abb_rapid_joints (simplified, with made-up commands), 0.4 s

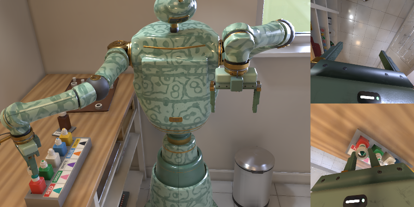R joints 94 -1 85 51 -48 -113 -146, 584 -460 1024, 1 1 -100, -72 -70 -1, 34. L joints 131 29 -108 71 162 -124 83, 534 207 1240, 0 0 -100, 0 100 0, 110. Torso joints 353. Base. Camera 1401 110 1746, -86 -14 -49, -12 99 -6
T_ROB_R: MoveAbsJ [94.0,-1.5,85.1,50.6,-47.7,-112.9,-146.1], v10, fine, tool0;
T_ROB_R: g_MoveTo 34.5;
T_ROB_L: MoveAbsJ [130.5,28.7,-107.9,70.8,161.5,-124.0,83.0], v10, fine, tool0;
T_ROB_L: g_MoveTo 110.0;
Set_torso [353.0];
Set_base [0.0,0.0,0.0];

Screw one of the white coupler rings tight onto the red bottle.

T_ROB_R: MoveAbsJ [91.4,-1.3,84.9,50.2,-46.8,-110.4,-147.0], v60, fine, tool0;
T_ROB_R: g_MoveTo 29.5;
T_ROB_L: MoveAbsJ [130.4,28.8,-107.9,70.8,161.5,-123.9,82.9], v10, fine, tool0;
